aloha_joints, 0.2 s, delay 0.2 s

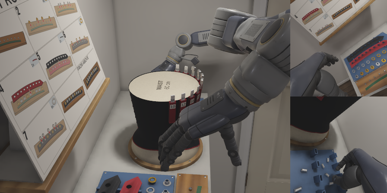R joints 63 67 -88 57 100 -51 -65, 583 -393 82, 12 -7 -99, 71 70 3, 5, tips 15 32 125, 15 61 126, 6 44 74, -10 40 66, -22 39 60. L joints -14 101 72 106 -68 -104 -86, 430 392 363, 0 0 -100, -100 0 0, 96, tips 15 12 123, 21 -106 124, 4 -106 125, -13 -107 122, -28 -104 102. Torso joints 622. Base. Camera 445 861 728, 14 -87 -46, -99 -14 -5
[-0.249, 1.762, 1.259, 1.857, -1.182, -1.819, -1.505, 1.00, 0.015, 0.012, 0.123, 0.021, -0.106, 0.124, 0.004, -0.106, 0.125, -0.013, -0.107, 0.122, -0.028, -0.104, 0.102, 1.093, 1.166, -1.532, 0.995, 1.746, -0.889, -1.132, 0.05, 0.015, 0.032, 0.125, 0.015, 0.061, 0.126, 0.006, 0.044, 0.074, -0.010, 0.040, 0.066, -0.022, 0.039, 0.060, 0.622, 0.000, 0.000, 0.000]

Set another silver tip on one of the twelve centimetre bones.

[-0.249, 1.761, 1.260, 1.860, -1.181, -1.820, -1.508, 1.00, 0.015, 0.012, 0.123, 0.021, -0.106, 0.124, 0.004, -0.106, 0.125, -0.013, -0.107, 0.122, -0.028, -0.104, 0.102, 1.009, 1.106, -1.501, 0.842, 1.756, -0.854, -1.259, 0.05, 0.015, 0.032, 0.125, 0.015, 0.061, 0.125, 0.006, 0.043, 0.074, -0.010, 0.040, 0.066, -0.021, 0.040, 0.060, 0.623, 0.000, 0.000, 0.000]
